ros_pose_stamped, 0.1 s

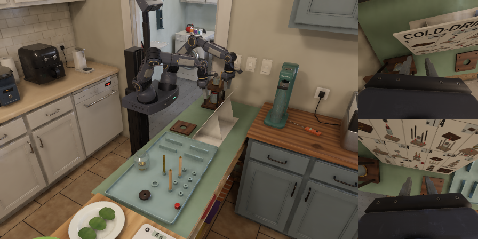R 517 -99 1099, 19 5 -98, 26 -97 0, 36. L 597 100 1098, 1 0 -100, -26 -96 0, 36. Base. Camera 1095 -1518 1817, -41 75 -51, 87 49 2
right_pose: {position: {x: 0.5175, y: -0.0993, z: 1.0988}, orientation: {x: -0.986, y: -0.130, z: -0.098, w: 0.013}}
right_gripper: {position: 0.0355}
left_pose: {position: {x: 0.5970, y: 0.1002, z: 1.0984}, orientation: {x: 0.991, y: -0.133, z: 0.005, w: 0.000}}
left_gripper: {position: 0.0355}
base: {forward: 0.0000, left: 0.0000, turn_left: 0.000}

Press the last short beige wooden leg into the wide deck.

right_pose: {position: {x: 0.5175, y: -0.0981, z: 1.0988}, orientation: {x: -0.986, y: -0.131, z: -0.098, w: 0.013}}
left_pose: {position: {x: 0.5970, y: 0.1014, z: 1.0984}, orientation: {x: 0.991, y: -0.133, z: 0.005, w: 0.000}}
base: {forward: 0.0000, left: -0.0031, turn_left: 0.000}
